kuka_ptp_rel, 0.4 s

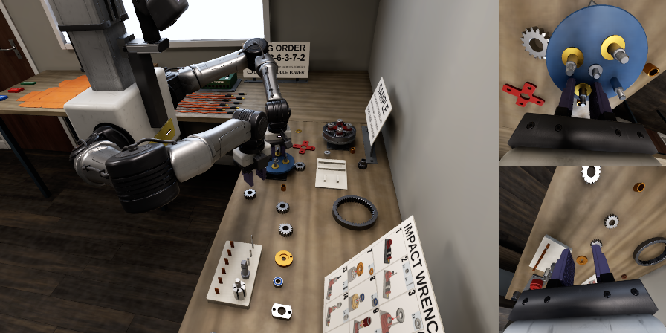R joints 116 36 -110 116 -73 77 -62, 447 -129 179, 1 0 -100, 68 73 1, 32. L joints 103 39 -115 114 93 -71 2, 467 166 61, 0 0 -100, -94 -34 0, 26. Torso joints 425. Base. Camera 623 -770 727, -22 76 -61, 97 22 -8

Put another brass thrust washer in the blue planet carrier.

L: PTP_REL {A1 -0.61, A2 -0.17, A3 -0.19, A4 -0.23, A5 -0.57, A6 0.35, A7 0.12}
L: GRIP(41.6)
